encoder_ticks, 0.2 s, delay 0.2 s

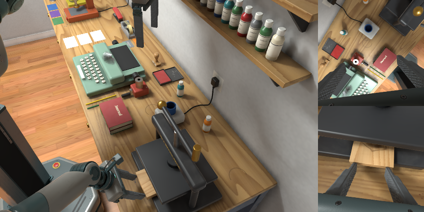R joints 71 25 -114 97 -149 38 -120, 619 -4 48, 40 40 -82, 71 -71 0, 70. L joints -35 127 34 112 -64 73 -140, 523 381 442, 0 0 -100, 0 -100 0, 128. Torso joints 885. Camera 837 -371 943, -23 64 -74, 94 34 0
2851,2331,748,3154,354,2481,687,70,1645,3495,2440,3327,1314,2878,460,128,885

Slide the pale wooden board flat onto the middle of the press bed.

2869,2262,740,3059,422,2445,656,70,1645,3495,2440,3327,1314,2879,460,128,885
